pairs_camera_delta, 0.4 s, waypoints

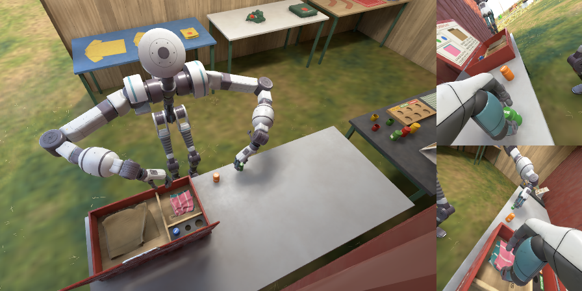R -335 233 1328, 2 71 71, 93 -27 25, 39, tips 21 29 153, 30 88 155, 6 88 154. L 159 129 1562, 0 62 79, 79 -48 38, 38, tips 21 -29 153, 29 -87 154, 5 -88 154. Base. Camera 1369, 0 -62 -78

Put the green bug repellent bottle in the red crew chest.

R: grip=-1 thumb thumb_x=+0 thumb_y=+0 thumb_z=+0 index index_x=+0 index_y=-1 index_z=+0 middle middle_x=+0 middle_y=+0 middle_z=+0 | L: grip=-8 thumb thumb_x=+0 thumb_y=-3 thumb_z=+0 index index_x=+0 index_y=+3 index_z=+0 middle middle_x=+0 middle_y=+3 middle_z=+0 | base forward=+0 left=+0 turn_left=+0.0
